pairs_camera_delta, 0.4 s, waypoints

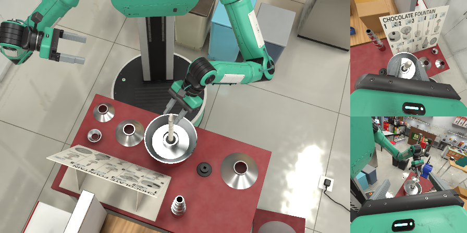R -295 -212 1309, 94 15 29, 12 67 -73, 110. L -12 -1 1450, -48 70 53, -67 -68 28, 40. Camera 1683, 2 -40 -92

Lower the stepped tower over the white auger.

R: position x=+0 y=+0 z=+0 rotation rx=-0.1 ry=+0.0 rz=+0.0 | L: position x=+41 y=-23 z=-38 rotation rx=+0.1 ry=+0.3 rz=+0.7 grip=+4
